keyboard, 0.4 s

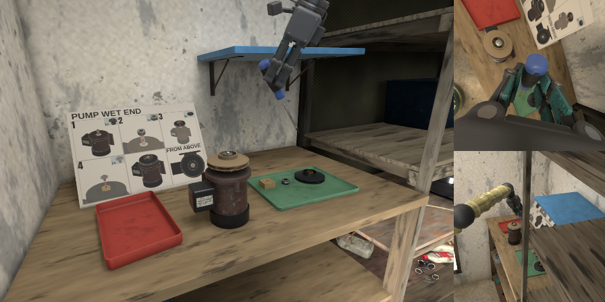R 121 3 625, -37 87 32, 23 -24 94, 32. Camera 365, -1 30 95, 100 3 0

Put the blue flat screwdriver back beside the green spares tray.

> d45 f79 w23 q7 l20 x32
